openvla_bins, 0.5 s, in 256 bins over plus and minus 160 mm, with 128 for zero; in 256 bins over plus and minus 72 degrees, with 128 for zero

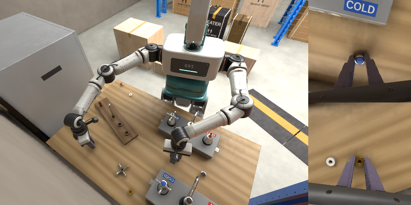R -362 246 913, 3 63 78, 42 70 -58, 24. L 114 304 847, 3 63 77, -98 -15 15, 27. Base. Camera 870, -3 -63 -78

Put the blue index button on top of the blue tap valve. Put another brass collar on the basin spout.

128 128 128 128 128 128 27 128 121 122 128 128 128 32 128 128 128
